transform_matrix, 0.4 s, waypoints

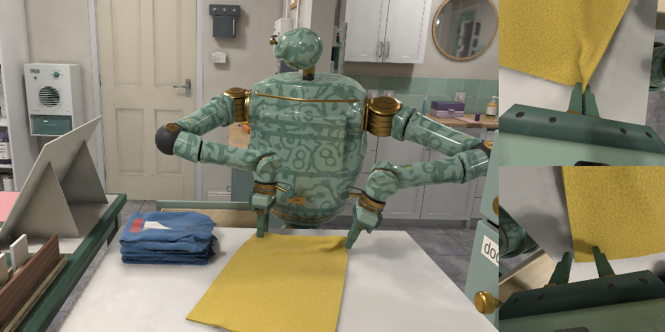R 316 -65 817, 5 -1 -100, 100 2 5, 40. L 341 191 834, -1 -35 -94, -99 -15 6, 3. Base. Camera 1472 258 1346, -92 -29 -26, -31 95 3
right matrix: -0.022 0.999 0.050 0.316 1.000 0.022 -0.008 -0.065 -0.009 0.050 -0.999 0.817; gripper: 0.040
left matrix: 0.158 -0.987 -0.006 0.341 -0.925 -0.146 -0.352 0.191 0.346 0.061 -0.936 0.834; gripper: 0.003
base: 0.000 0.000 0.000

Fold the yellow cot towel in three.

right matrix: -0.022 0.998 0.050 0.316 1.000 0.022 -0.007 -0.065 -0.009 0.050 -0.999 0.813; gripper: 0.036
left matrix: 0.159 -0.987 -0.007 0.341 -0.925 -0.146 -0.352 0.191 0.346 0.063 -0.936 0.834; gripper: 0.000
